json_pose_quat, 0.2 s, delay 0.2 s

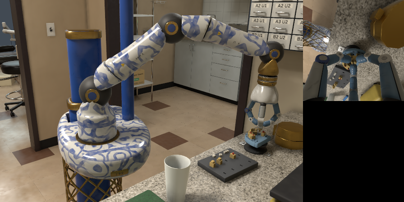R 311 517 76, 3 -2 -100, 97 25 2, 14, tips 0 -15 132, 13 8 132, -13 7 132. Base. Camera 995 -148 463, -88 34 -32, 35 94 1
{"arm": {"position": [0.311, 0.517, 0.076], "rotation": [0.017, 0.612, 0.791, 0.000], "gripper": 0.014, "thumb": [0.000, -0.015, 0.132], "index": [0.013, 0.008, 0.132], "middle": [-0.013, 0.007, 0.132]}, "base": [0.000, 0.000, 0.000]}

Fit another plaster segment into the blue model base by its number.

{"arm": {"position": [0.312, 0.516, 0.067], "rotation": [0.016, 0.612, 0.790, -0.001], "gripper": 0.000, "thumb": [0.000, -0.014, 0.132], "index": [0.012, 0.007, 0.131], "middle": [-0.010, 0.006, 0.130]}}
